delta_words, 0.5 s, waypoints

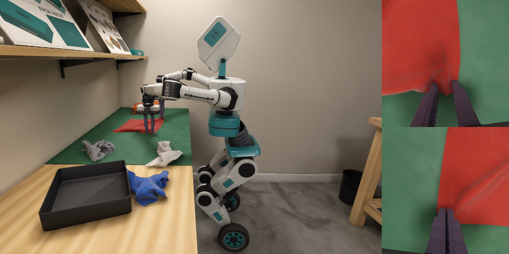R -205 398 1501, -1 100 -6, -100 -1 6, 2. L -244 429 1230, 1 100 6, 100 0 -6, 25. Base. Camera 443, 1 31 95, 100 -2 0

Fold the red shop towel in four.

R left 1 down 1 tipaway 0 open 1 L left 8 down 5 tipaway 0 close 14 B500500500
